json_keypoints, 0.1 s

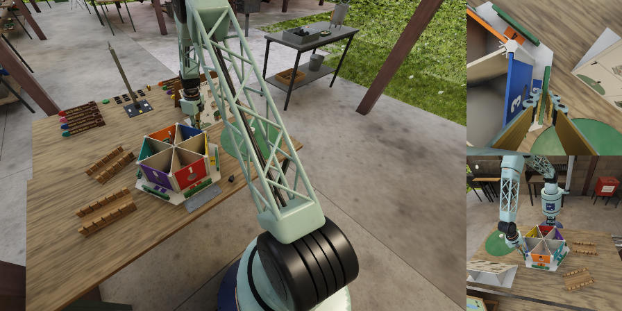R 870 -184 99, -3 4 -100, 50 -86 -5, 10. Base. Camera 43 162 848, 53 -40 -74, -61 -80 0
{"arm": {"points": [873.7, -189.2, 218.9, 862.3, -170.9, 99.9, 877.5, -197.0, 98.2]}, "base": [0.0, 0.0, 0.000]}

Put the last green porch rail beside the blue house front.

{"arm": {"points": [872.2, -189.4, 212.5, 863.3, -175.4, 93.3, 873.3, -192.7, 92.2]}, "base": [0.0, 0.2, 0.000]}
